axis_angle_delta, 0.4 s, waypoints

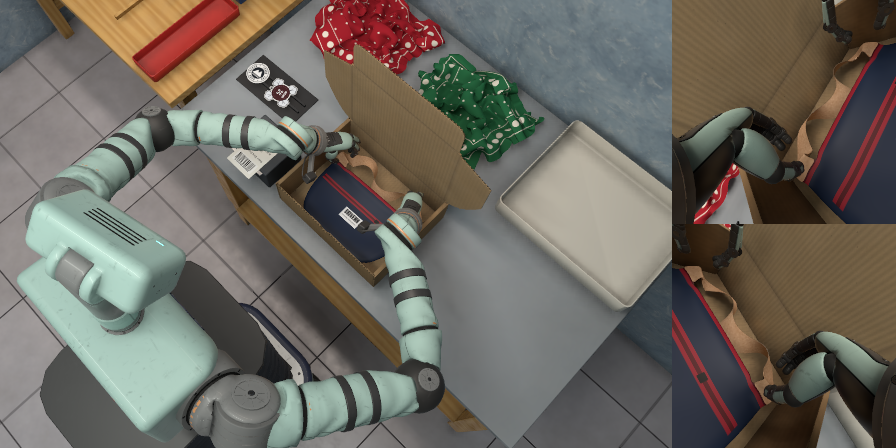R 595 -125 64, 10 4 -99, 93 34 11, 26, tips 13 20 104, 17 58 105, 3 59 105. L 593 77 64, 9 -3 -99, -94 34 -10, 27, tips 13 -19 104, 18 -59 105, 3 -59 106. Base. Camera 165 -379 1367, 22 25 -94, 71 -70 -3

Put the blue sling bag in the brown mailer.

right position: -0.3 -0.4 -5.0; rotation: -0.19 0.67 -0.72 7.9; gripper: 4.0; thumb: 0.0 -0.7 0.0; index: 0.0 0.6 0.0; middle: 0.0 0.7 0.0
left position: -0.4 0.4 -4.9; rotation: 0.18 0.63 0.76 7.8; gripper: 3.9; thumb: 0.0 0.6 0.0; index: 0.0 -0.6 0.0; middle: 0.0 -0.6 -0.1
